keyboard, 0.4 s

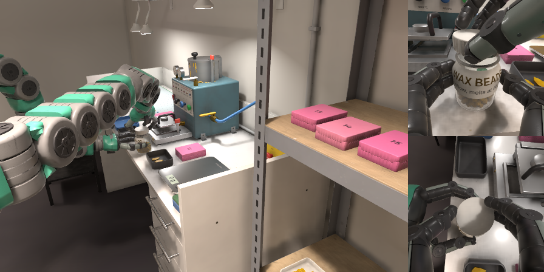R -263 439 1159, -25 75 62, 86 -12 49, 42, tips 0 -34 145, 12 19 146, -12 31 146. L -267 497 1154, 92 14 36, 36 0 -93, 56, tips 0 37 145, 12 -35 146, -12 -36 146. Camera 542, -1 39 92, 100 4 0

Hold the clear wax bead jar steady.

R> f2 z6 thumb 0 -7 0 index 0 8 1 middle 0 6 0 L> x14
